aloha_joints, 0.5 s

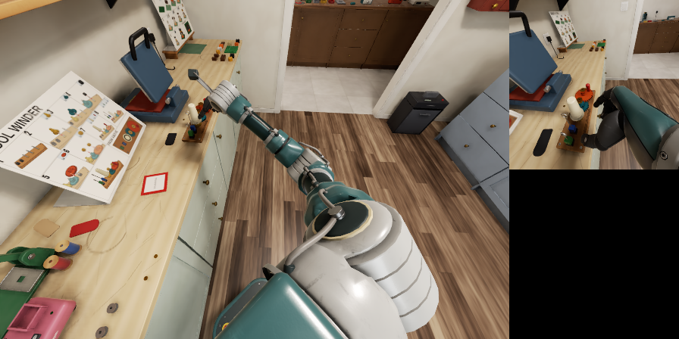R joints 37 39 -18 92 21 -69 85, 701 -311 150, 55 37 -75, 57 -82 1, 40, tips 15 9 124, 15 85 125, 6 44 74, -10 40 66, -21 39 59. Torso joints 681. Base. Camera 109 -54 574, 45 -40 -80, -66 -75 0
[0.651, 0.682, -0.322, 1.604, 0.368, -1.200, 1.491, 0.42, 0.015, 0.009, 0.124, 0.015, 0.085, 0.125, 0.006, 0.044, 0.074, -0.010, 0.040, 0.066, -0.021, 0.039, 0.059, 0.681, 0.000, 0.000, 0.000]

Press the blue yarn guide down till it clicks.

[0.641, 0.736, -0.301, 1.661, 0.421, -1.237, 1.490, 0.43, 0.015, 0.008, 0.124, 0.015, 0.086, 0.125, 0.006, 0.043, 0.075, -0.010, 0.041, 0.066, -0.021, 0.039, 0.059, 0.681, 0.000, 0.000, 0.000]
